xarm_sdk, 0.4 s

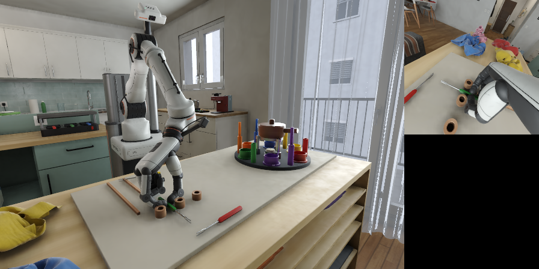R 725 -130 14, 29 3 -96, 12 -99 0, 0, tips 25 52 154, 26 76 157, 9 62 98, -14 57 88, -30 57 79. Base. Camera 1200 -330 315, -81 55 -20, 57 82 -3
arm.set_servo_cartesian([725.0, -129.9, 13.5, 179.9, -16.9, 6.9])
arm.set_gripper_position(0)
arm.move_thumb(24.6, 51.8, 154.3)
arm.move_index(26.2, 76.4, 156.7)
arm.move_middle(9.0, 61.8, 98.5)
arm.move_ring(-13.7, 57.4, 88.2)
arm.move_little(-29.8, 56.8, 78.9)
base.move(0.0, 0.0, 0.0)

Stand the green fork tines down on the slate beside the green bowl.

arm.set_servo_cartesian([721.4, -107.6, 57.4, 184.7, -13.9, 1.3])
arm.move_thumb(25.3, 57.5, 151.5)
arm.move_index(26.9, 71.3, 154.0)
arm.move_middle(9.1, 61.8, 92.0)
arm.move_ring(-14.6, 58.5, 81.7)
arm.move_little(-29.7, 58.0, 74.7)
